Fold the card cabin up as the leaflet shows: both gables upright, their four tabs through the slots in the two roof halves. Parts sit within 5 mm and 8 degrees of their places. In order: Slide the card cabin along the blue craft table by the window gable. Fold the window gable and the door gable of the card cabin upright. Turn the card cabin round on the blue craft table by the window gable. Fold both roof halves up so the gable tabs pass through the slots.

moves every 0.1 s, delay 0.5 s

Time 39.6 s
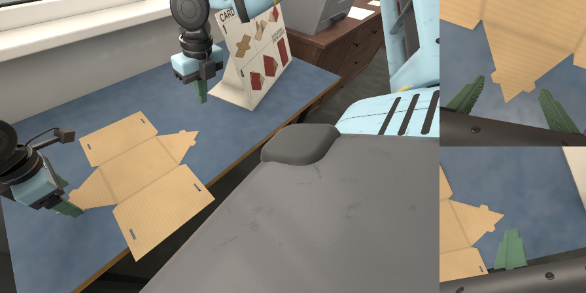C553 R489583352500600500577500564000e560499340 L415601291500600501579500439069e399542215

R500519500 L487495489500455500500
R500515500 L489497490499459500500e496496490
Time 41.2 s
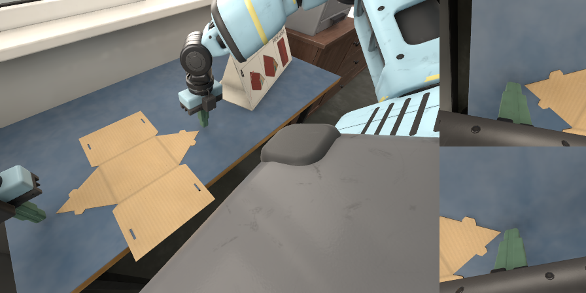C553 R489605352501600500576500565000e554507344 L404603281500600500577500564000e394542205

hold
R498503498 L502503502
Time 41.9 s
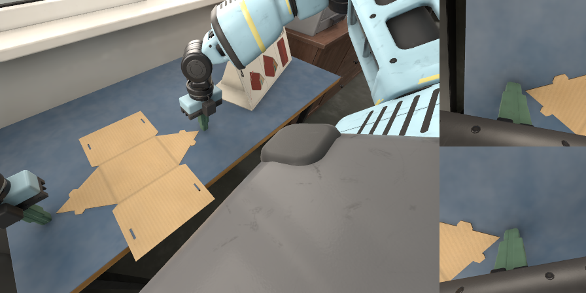C552 R489608352501600500577499564000e553511346 L404606282500600500576500565000e394544205

R498495498 L503495502
R497490498 L503490503
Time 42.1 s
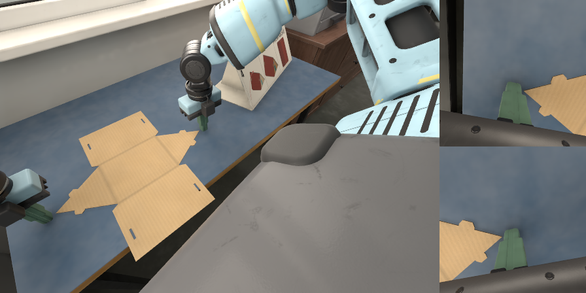C552 R488608352501600500576499564000e553511346 L404606283500600500576500565000e394544206

R497483497 L504483503
R496478496 L505479504e501487503
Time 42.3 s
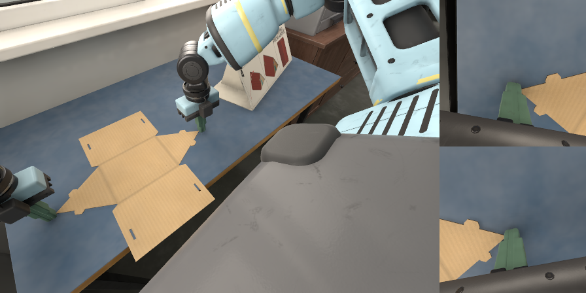C553 R487608351501600501577499564000e551511345 L406606283500600500576500565000e395544207

R494477495 L506477505
R494481495 L506480505
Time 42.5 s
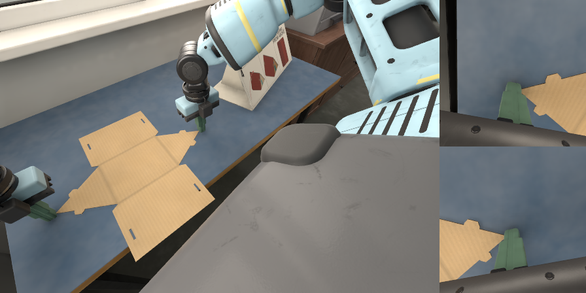C553 R487607350501600500577499564000e551510345 L406605283500600499576500565000e395544207

R497495497 L503495503
R501510501 L499510500
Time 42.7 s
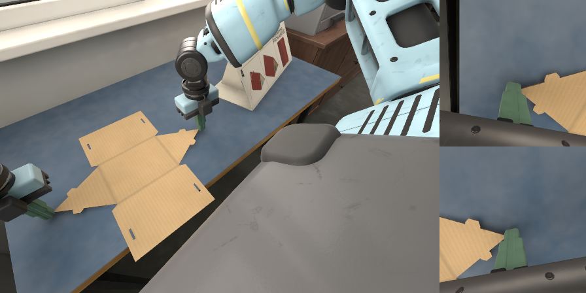C553 R487605350501600500577499564000e551510345 L406603284500600499576500565000e395543207

R502518502 L498518498
R502517502 L499518498
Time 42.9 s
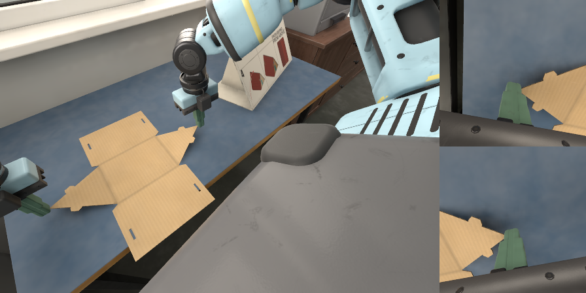C553 R486600350501600500577499564000e553508344 L406598284500600500576500564000e395541208

R502511502 L498512497
R504506503 L497507497
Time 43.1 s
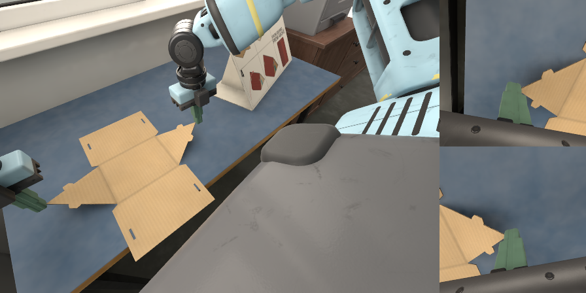C553 R485596349501600500577499564000e553506343 L407595285500600500576500564000e395538209

R504507503 L497507497500500500500
R502510501 L498510498
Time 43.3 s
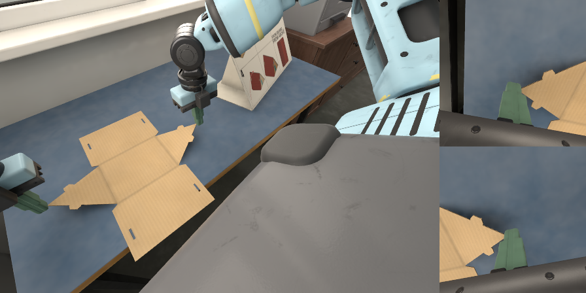C553 R486600350501600500577499564000e553507344 L406598284500600500576500564000e395539208

R498507499 L501507501
R495500497 L504500503
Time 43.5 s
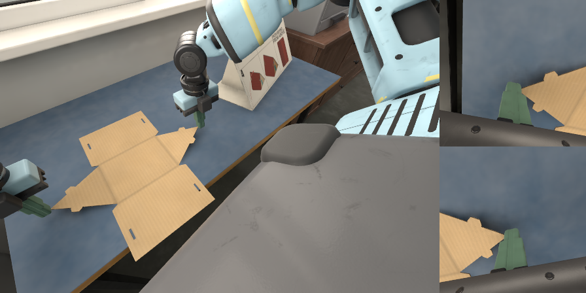C553 R487603350501600500576499564000e552508344 L406601284500600500576500564000e395541207

R495490496 L505489504
R495481496 L505481505e502488505
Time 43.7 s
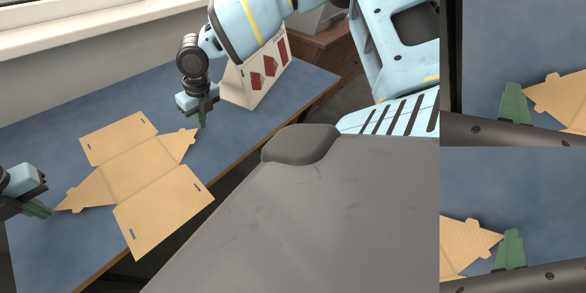C553 R488604351500600500576500564000e553509345 L405603283500600500577500564000e395542207

R493478494499500502500 L507478506502500498500e501487503
R492478493497500504500 L509478507503500496500
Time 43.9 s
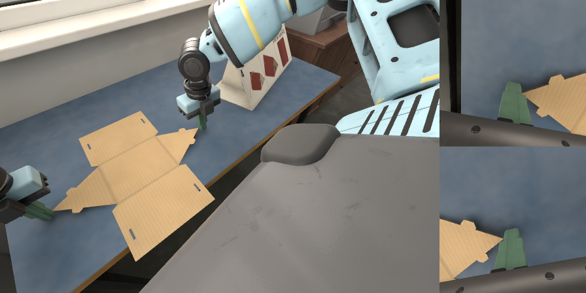C553 R488607351501600500576500565000e553510345 L405605283500600500577500564000e395544206

R490478491495500506500 L511480509505500494500
R488479489493500508500 L513480511507500492500
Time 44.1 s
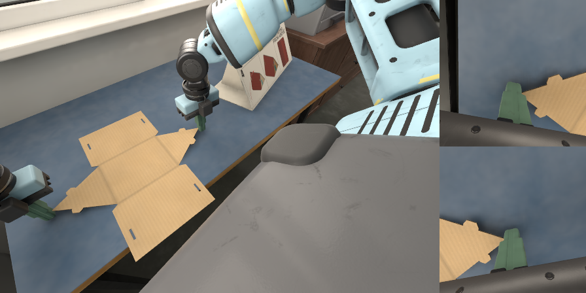C553 R487606350501600500577499564000e552510345 L406604283500600500576500564000e395544207

R485481487491500510500 L515481513508500490500
R483483486491500511500 L517483515509500489500
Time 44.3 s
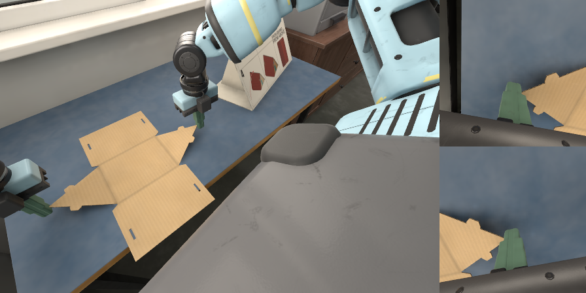C553 R485600349500600500577500564000e552507344 L407598285501600500576499565000e395540208

R481486484490499512500 L519486516510500488500
R480488483489499513500 L520488516511500488500
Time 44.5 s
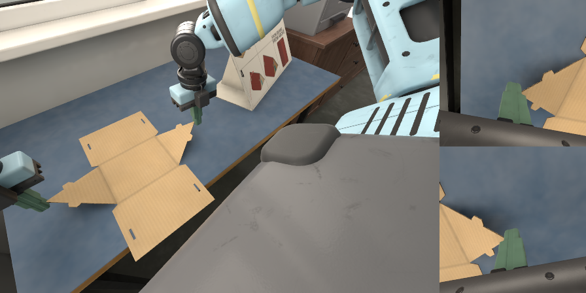C553 R484597348497600498577504564000e554507344 L408595286504600502576496565000e395539208

R479492483489500514500 L521493518511500487500
R479497482489500514500 L522497519511500486500e500514499
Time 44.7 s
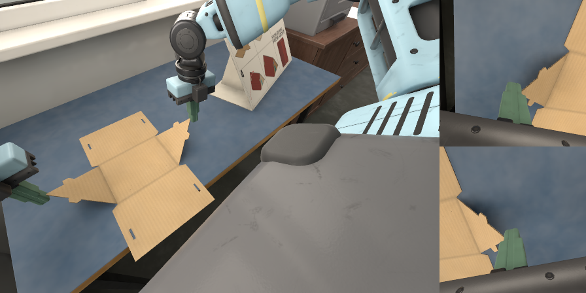C553 R482592346491599492576512563000e556507344 L411590288510599508576488564000e395539207

R479501483489500513500 L521501517511500486500
R482502485490500512500 L518503515510500488500
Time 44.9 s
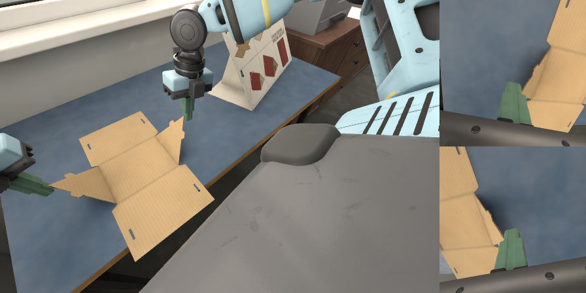C553 R478588343483597485575523562000e559508344 L415587291518597515574477563000e395539207

R489501491494500508500 L510502509507500493500
hold
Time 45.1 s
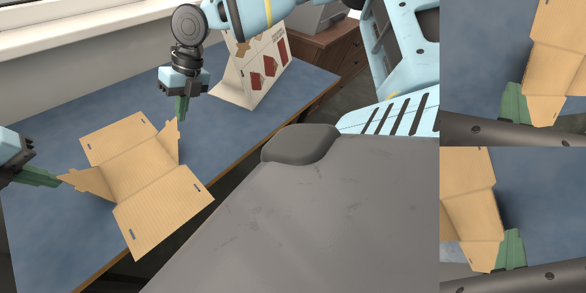C553 R472586338471592475571538559000e561512346 L420584296529592524570462560000e394543206

hold
L500500500
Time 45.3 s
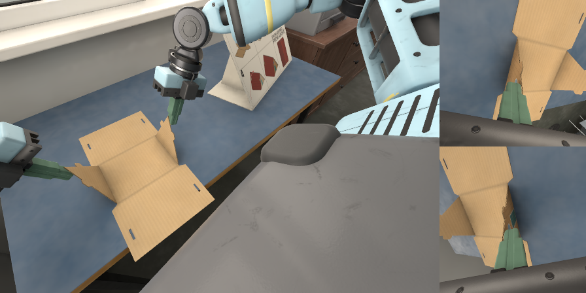C553 R469585335464588470567547557000e562513346 L424584299537588530567453557000e395544206

R498501499
R487504489 L502500501
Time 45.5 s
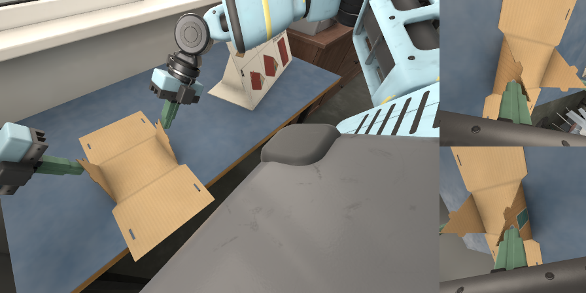C553 R465586332457582463563557553000e563518347 L428584302544582536563443553000e395549205

R475508480 L503500501
R472514477 L502500501
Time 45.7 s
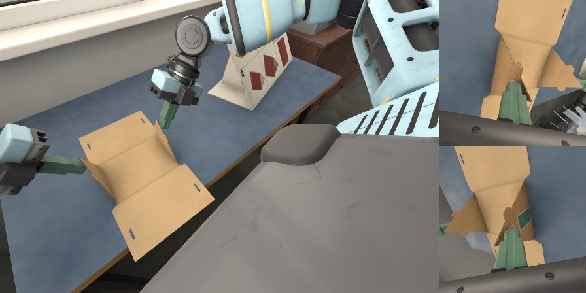C553 R465586332456582463563557553000e563518347 L428584302544582537563442553000e395550205

R475520480500501500500
R481524484
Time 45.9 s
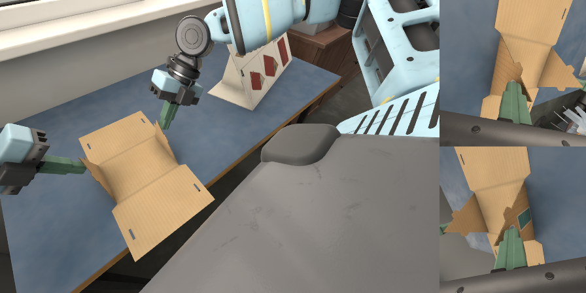C553 R465586332456582463563557553000e563518347 L428584302544582537563442553000e395550205

R486526488
R490525492
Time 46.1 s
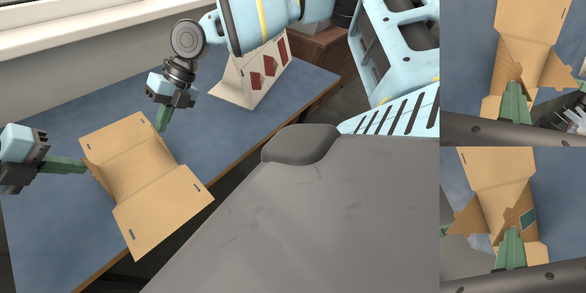C553 R461587328456582463563557553000e560518347 L428584302544582537563443553000e395550205

R494522495
R497516498
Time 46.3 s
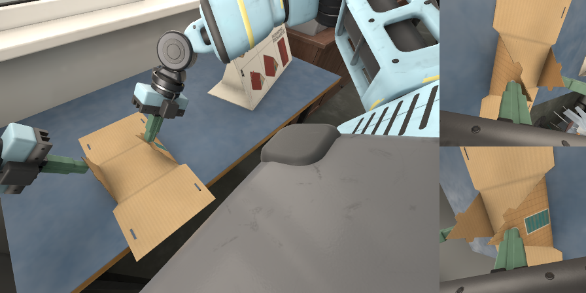C553 R455590324456582463563557553000e553517347 L429584302544582537563442553000e395550206

R499512499
hold
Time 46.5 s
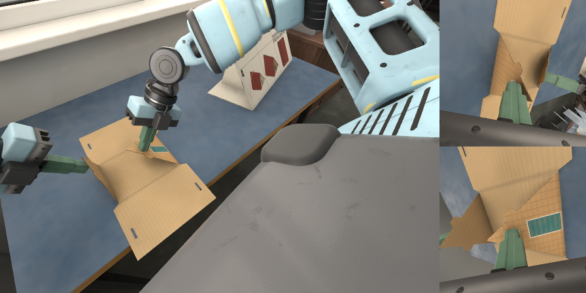C553 R451596320456582463563557553000e546518347 L429584302544582537563443553000e395550206

R501508500
hold
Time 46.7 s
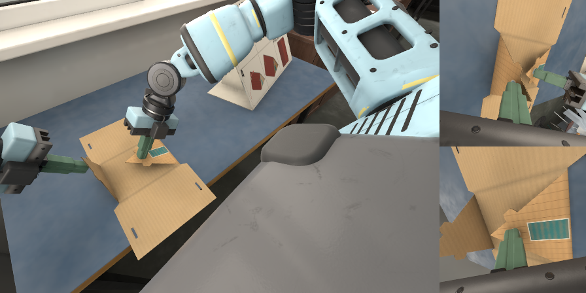C553 R449601319456582463563557552000e542520347 L429584302544582537563443553000e395550206

hold
hold
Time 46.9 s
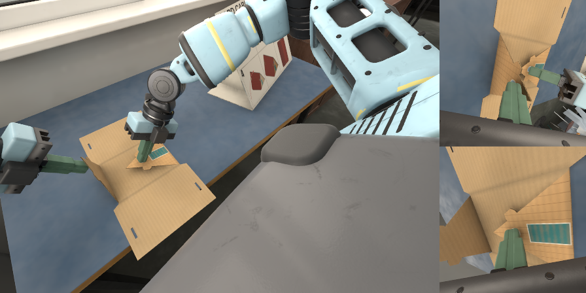C553 R449604318456582464563558552000e540522347 L429584302544582537563443553000e395550206

hold
hold
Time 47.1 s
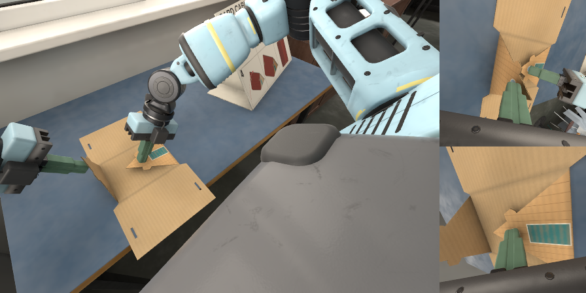C552 R448604319455582464562558553000e540522348 L429584303544582537563443553000e395550206

hold
hold
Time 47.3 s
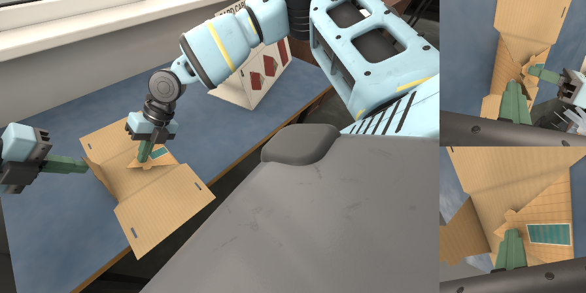C552 R449604319455582464562558552000e540522348 L429584303544582537563442553000e395550206

L500501502
L505502506
L510503509
L512504510
R501506501 L510504509
R504500503 L507503507
R507493506 L504503504
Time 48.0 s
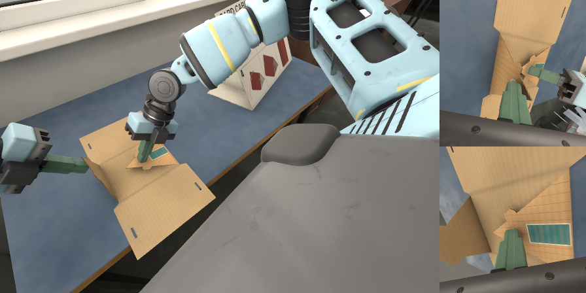C552 R449604319455582464562558552000e540522348 L429584303544582537563442553000e395550207

R510487508 L504502503
R512483509 L506503504
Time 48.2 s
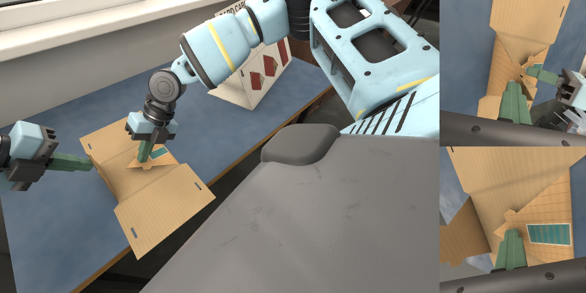C552 R449604319455581464562558552000e540522348 L432585305544582537563442553000e396550209

R515485511 L511510509
R517487514 L515518513e509505515
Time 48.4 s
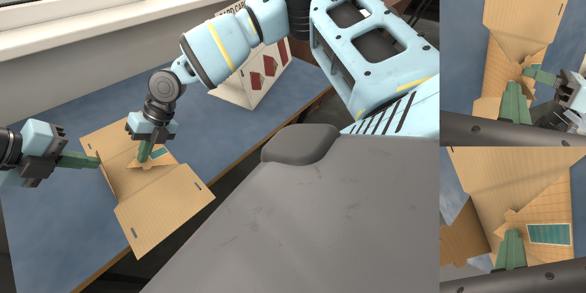C552 R449604319455582463563558552000e541522348 L434585307544582537563442553000e397550211

R518492516 L516524513e510509515
R518495516 L514525512e510512513
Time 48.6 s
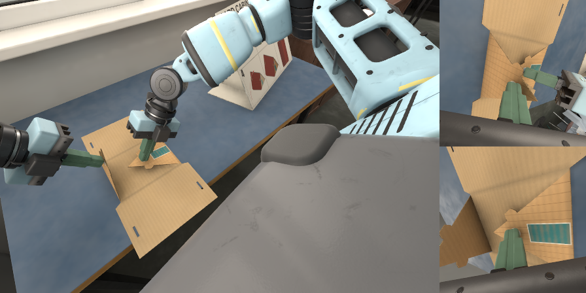C553 R450603320456582463563557552000e542521347 L434586307544582537562442553000e398550211

R517499514 L510525508e508512509
R515502512 L506521505e506511506
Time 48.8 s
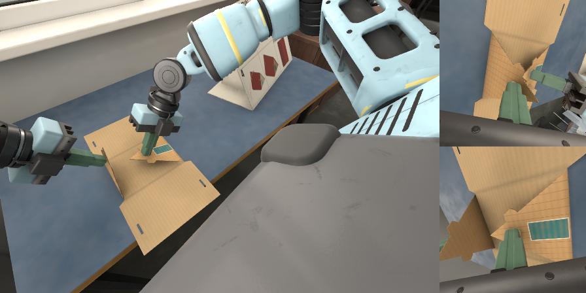C553 R454598322456582464563557553000e549520348 L436587309544582537563442553000e399551213

R514504511 L503518502e503508502
R512503510500500499530 L501513500
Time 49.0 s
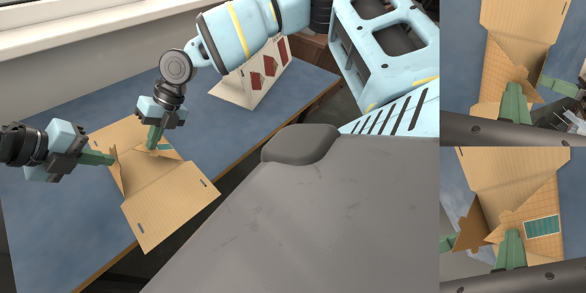C553 R456596325456582464563557553000e551520348 L439590311544582537563443553000e400552215

R508497507501500498500 L500507500
R503491504503500497500
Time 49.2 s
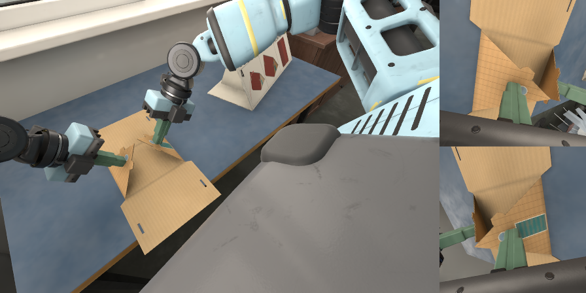C553 R460595328456582464563557552000e556520348 L442596314544582537563443553000e402555218

R502485503504500495500
R502482503505500493500
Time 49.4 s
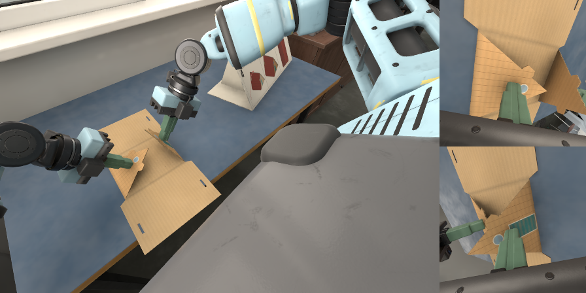C553 R464595331456582464563557552000e560521349 L443601315544582537563443553000e403557219

R503481503506500493500
R503482503506500493500
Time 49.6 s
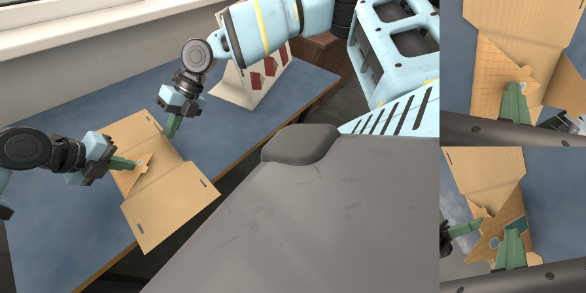C553 R467596333456582464563557552000e562522349 L444602315544581537562442552000e403558219

R503482502505500493500
R502483502505500493500
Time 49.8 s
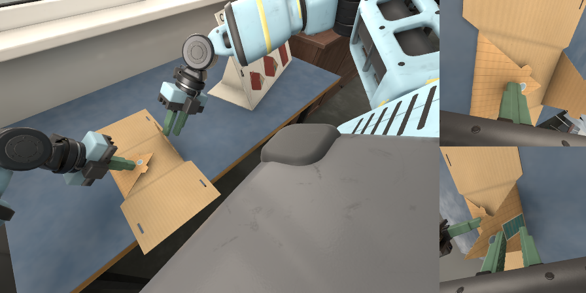C552 R468593334459584466565554554030e562519348 L444602315544581538562442552000e403558219

R501484502505500493500
R500486501506500493500
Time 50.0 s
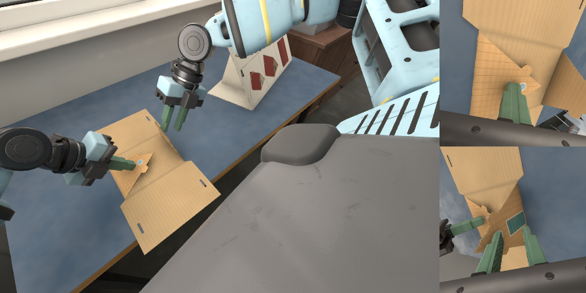C552 R468589335463588470568548556030e561514347 L444602315544581538562442552000e403558219

R499487500506500493500
R497489499505500493500 L500505499
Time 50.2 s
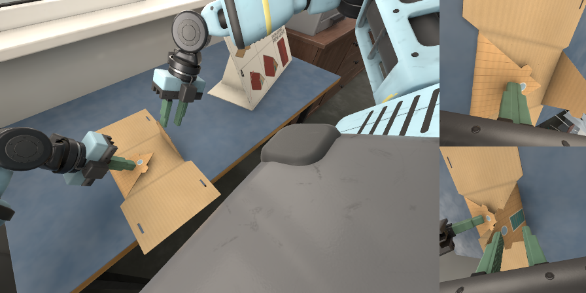C552 R469585335466590473569543558030e561512346 L444602315544581538562442552000e403558219

R495492497505500493500e484489494 L497499497
R494494495506500493500e483493496 L493492494
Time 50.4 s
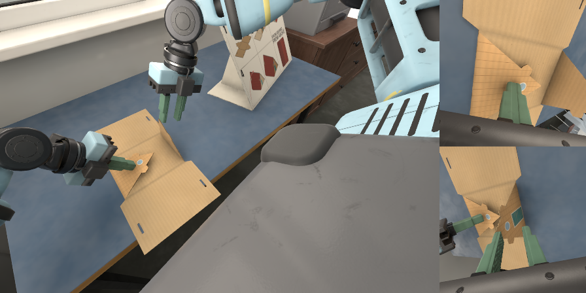C552 R470581336472593477572536560030e558507344 L444602315544581538562442552000e403558219

R493496494506499493500e481497497 L490485492
R491498492505500493500e478499497 L489483490
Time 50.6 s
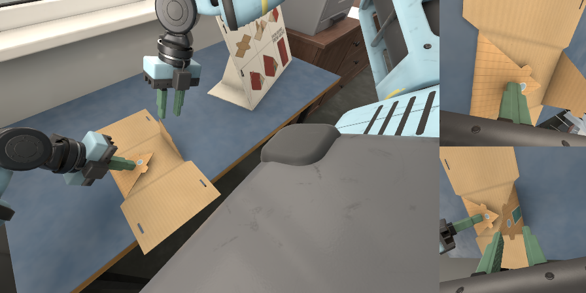C552 R470578336476595481573531561030e557505343 L444602315544581538562442552000e403558219

R490500492505500493500e478502498 L486485488
R490500492505500494500e479503498 L483486486
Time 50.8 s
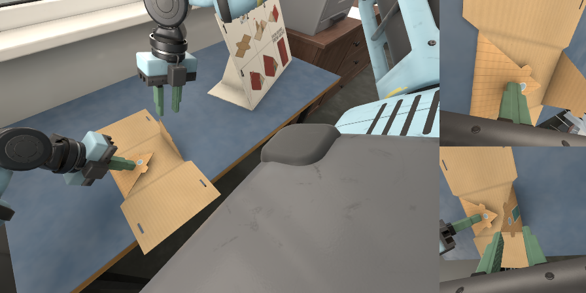C552 R469575336481597485575524562030e554501341 L444602315544581538562442552000e403558219

R492501493504500495500e483503498 L481491485
R495500495503500496500e487502498 L482495485
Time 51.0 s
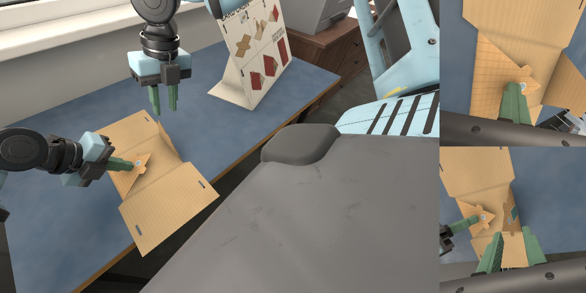C553 R468574334488599490576516563030e548500340 L442600313544582537562442553000e402556217

R497500498502500498500e493501499 L484499486
L485502488
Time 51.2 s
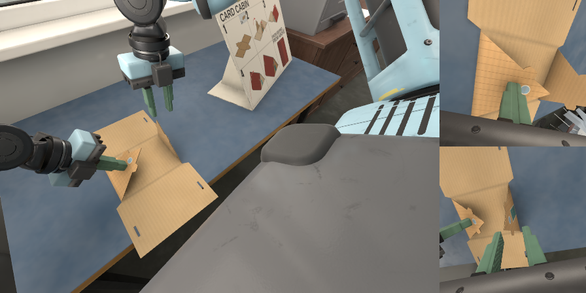C553 R466574333492599493577511563030e545500340 L440598312544582537562442553000e401555215

R500500500 L486503489
L488503490
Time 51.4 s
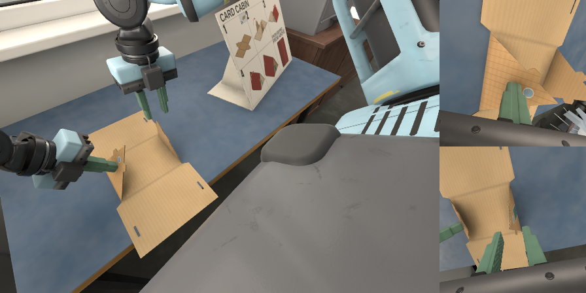C553 R464574331498600498577503564030e539501339 L435594308544582537563442553000e398554210

L493502494
L498501498
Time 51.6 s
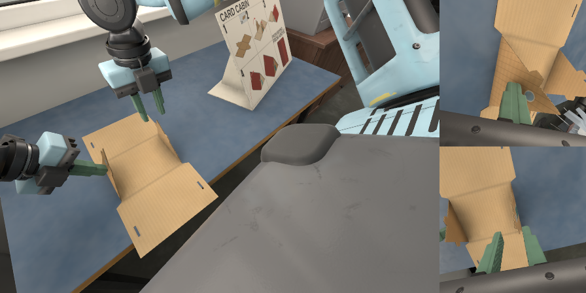C553 R463573330500600500577500564030e537501339 L431593305544582537563442553000e396553207

hold
hold
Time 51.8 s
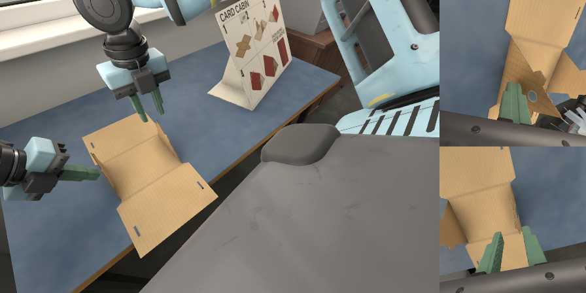C553 R462574330500600500577500564030e537501339 L429594303544582537563442553000e395554205

R503505502e503508505 L499490500497500503530
R506511504e506517510 L498480499494500507500
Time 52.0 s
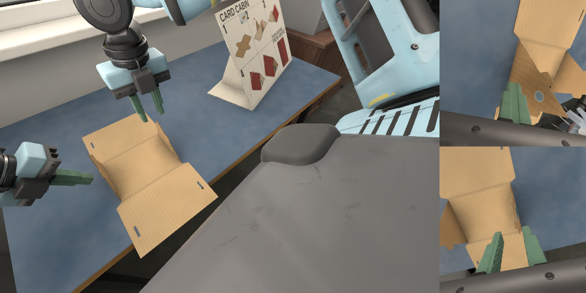C553 R462574330500600500577500564030e537501339 L426594300544582537563442553000e394554203

R506517505e505520511 L497470499491500510500
R504522503e501520509 L497465498489500512500
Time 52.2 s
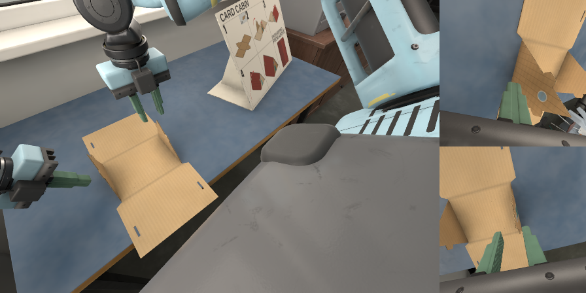C553 R462574330500600500577500564030e537501339 L426594300544582537563442553000e394555202

R501524501e499518507 L496463498489500514500
R500523500 L499467499489500514500
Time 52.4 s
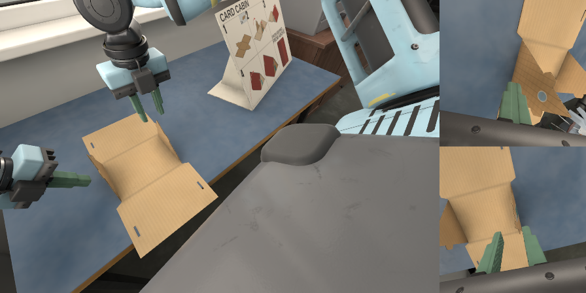C553 R463574330500600500577500564030e537501339 L425594300544582536563443553000e394555202

R500518500 L506477505489500513500
R500514500e498510503 L513490511489500513500
